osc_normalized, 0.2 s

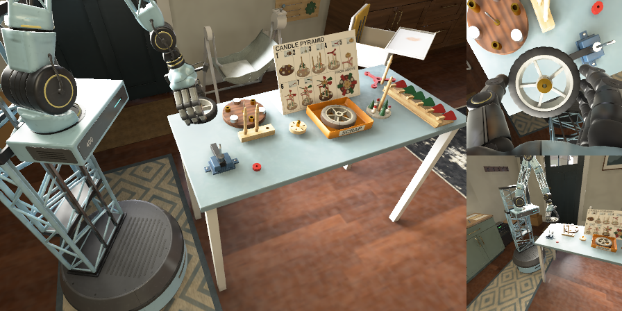R 425 267 163, 30 2 -95, 4 -100 -1, 142, tips 0 -83 177, 30 75 180, 0 83 178, -30 80 178. Base. Camera 696 -635 803, -11 70 -70, 99 13 -3

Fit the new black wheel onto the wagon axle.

[0.143, -0.221, 0.102, -0.015, 0.002, -0.235, -0.66, 0.000, 0.007, -0.005, 0.000, -0.010, -0.005, 0.000, -0.006, 0.000, 0.000, -0.012, -0.005, 0.000, 0.000, 0.000]
